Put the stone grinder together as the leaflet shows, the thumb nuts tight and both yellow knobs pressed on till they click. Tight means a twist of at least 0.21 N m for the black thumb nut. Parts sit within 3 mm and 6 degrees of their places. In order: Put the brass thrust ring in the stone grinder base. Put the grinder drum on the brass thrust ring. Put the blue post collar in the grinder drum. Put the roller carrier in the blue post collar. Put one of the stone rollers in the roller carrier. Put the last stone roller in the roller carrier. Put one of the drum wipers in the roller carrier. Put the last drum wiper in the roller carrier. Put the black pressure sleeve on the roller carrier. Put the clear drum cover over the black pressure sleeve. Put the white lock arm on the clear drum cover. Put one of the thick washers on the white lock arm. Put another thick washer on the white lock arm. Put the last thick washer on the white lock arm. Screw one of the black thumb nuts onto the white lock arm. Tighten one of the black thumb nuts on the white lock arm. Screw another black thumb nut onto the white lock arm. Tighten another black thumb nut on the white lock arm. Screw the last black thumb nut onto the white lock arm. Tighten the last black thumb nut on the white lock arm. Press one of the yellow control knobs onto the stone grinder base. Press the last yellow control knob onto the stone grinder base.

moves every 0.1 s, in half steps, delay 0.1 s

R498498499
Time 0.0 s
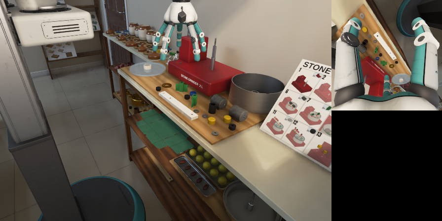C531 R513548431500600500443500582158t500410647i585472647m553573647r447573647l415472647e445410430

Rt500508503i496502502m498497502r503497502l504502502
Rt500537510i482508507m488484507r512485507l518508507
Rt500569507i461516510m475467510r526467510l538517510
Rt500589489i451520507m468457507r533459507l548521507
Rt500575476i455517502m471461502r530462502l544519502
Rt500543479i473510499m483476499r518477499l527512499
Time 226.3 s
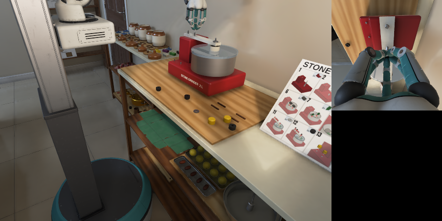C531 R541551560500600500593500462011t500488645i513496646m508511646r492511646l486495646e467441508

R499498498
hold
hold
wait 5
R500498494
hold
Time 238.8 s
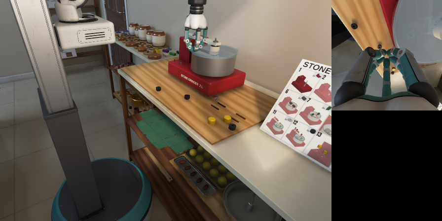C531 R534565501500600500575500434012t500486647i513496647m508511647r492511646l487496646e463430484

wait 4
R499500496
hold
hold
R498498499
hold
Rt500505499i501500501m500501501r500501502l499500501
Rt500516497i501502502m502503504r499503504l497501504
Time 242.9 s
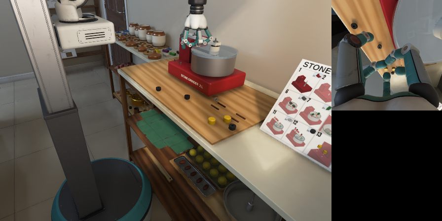C531 R534565501500600500575500433058t500444649i507498624m516522608r484522609l493498623e463430484

Rt500522498i506498507l494498507
Rt500523494i504498506l496498506
Rt500525492i504499505l496499505
Rt500522492i504499505l496499505
Rt500519492i504499505l496499505
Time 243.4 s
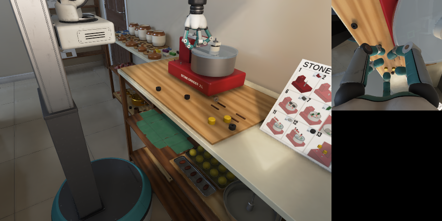C531 R534565501500600500575500433032t500483643i515495634m516522608r484522609l485495633e463430484

Rt500520490i503499504l497499504
Rt500519488i504499504l497499504
Rt500518487i504499504l497499504
Rt500513491i504499504l497499504
R499498498t500507495i504499504l496499504
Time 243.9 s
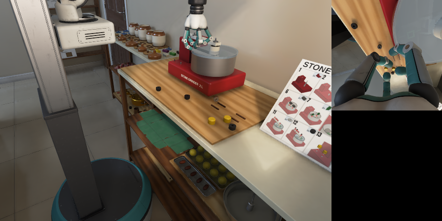C531 R534565501500600500575500433029t500513626i521493641m516522608r484522609l480494640e463430484

R508498485502504501500i504498504l496499504
R523498471503508503500i504498504l496498504
R537502454505514505500l496498504
R545506446508518506500l497499502
R546512443508520506500
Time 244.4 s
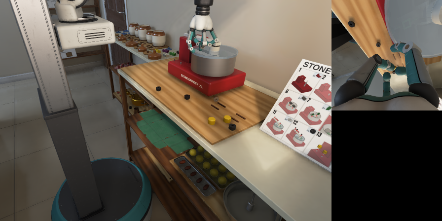C531 R540565495497600503569504428032t500518623i527491647m516522608r484522609l474491646e467432481

R546516448508520506500
R542522451508520506500
R539526454508520506500
R534532457510522506500
R530538460510522506500
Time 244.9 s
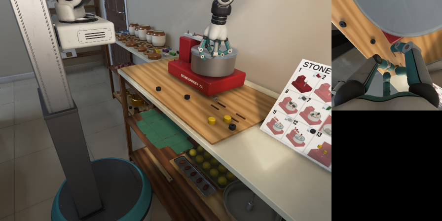C531 R552571482492599512554514417032t500518623i527491647m516522608r484522609l473491646e478442473

R528546465509522504500
R523552471509520504500
R518554476509520504500
R515556479509520502500
R512564482511520501500
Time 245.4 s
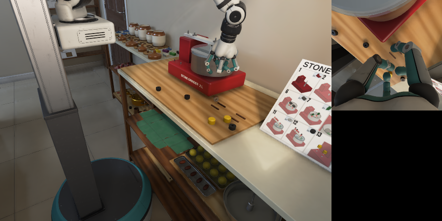C531 R559585474491597523536524410032t500518623i527491647m516522608r484522609l473491646e489454466

R508570485511520501500
R506568490509520502500
R502562493509518502500
R499548496506512500500
R498530499504508499500
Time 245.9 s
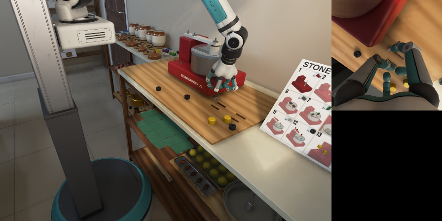C531 R561603471493594533519533408032t500518623i527491647m516522608r484522609l473491646e496468461

R498514501
hold
hold
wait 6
R496496501
R497496503
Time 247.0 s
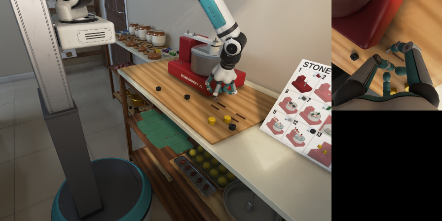C531 R561606471494594534517534408032t500518623i527491647m516522608r484522609l473491646e497472460

hold
hold
hold
R500512500500494500500
R502528501500488500500
R503540503500488500500
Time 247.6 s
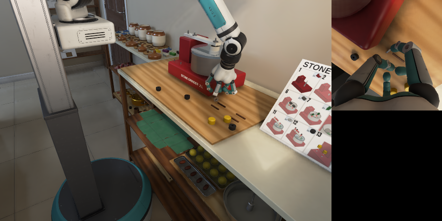C531 R561607471493594534518534408032t500518623i527491647m516522608r484522609l473491646e497472460

R502544501500492500500
R500536500
R498522501
R498508501
hold
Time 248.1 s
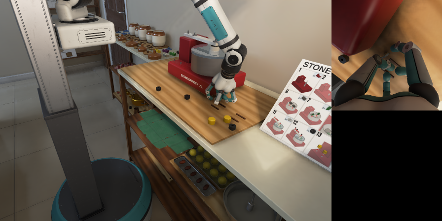C531 R562617472491594533524535409032t500518623i527491647m516522608r484522609l473491646e500482460

hold
Ri493502501l507502501
hold
Ri493502501l507502501
Ri493503500l507502500
Ri492503499l507502500
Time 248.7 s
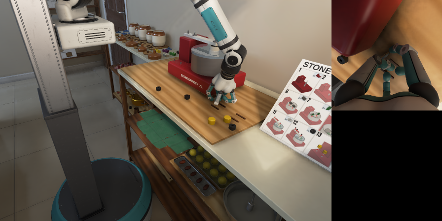C531 R562617472491594533524534409032t500518623i521493648m516522608r484522609l479493648e500482460

Ri492503498l508503499
Ri490503497l508503499
Ri490503497l510503497
Ri489502496l511502496
hold
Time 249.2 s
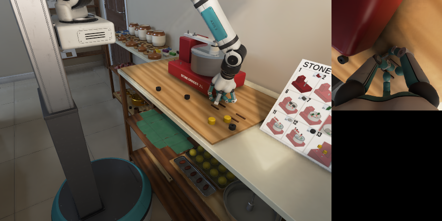C531 R562617472491594533524534409032t500518623i517495649m516522608r484522609l481495650e500482460

hold
R496482499493506498500t500500499
R494462500487512497500
R489452497478520496500
R481458493470526496500
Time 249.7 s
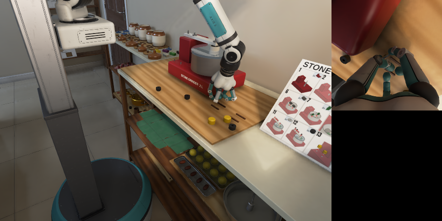C531 R562613471493595529520530407032t500518622i517496649m516522608r484522609l481495650e499477461

R475468486464530498500
R468478482460534499500
R462488475461534501500
R459498472461532503500
R453508467460534507500
